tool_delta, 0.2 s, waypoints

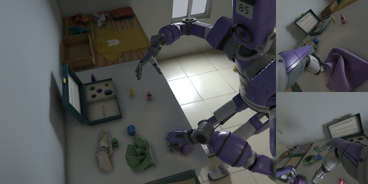R 28 750 845, 22 50 -83, -97 0 -26, 96, tips 15 -12 123, 21 106 124, 4 106 125, -13 107 122. L 141 927 519, -2 100 0, 91 2 -42, 0, tips 14 -41 124, 22 -50 125, 5 -45 124, -13 -47 122. Base. Camera 971, -3 72 69, 100 5 0

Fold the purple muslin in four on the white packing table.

R500500500t500500500i500500500m500500500r500500500 L508498474500500500500t505466482i496523488m501508496r500499500 B500500500
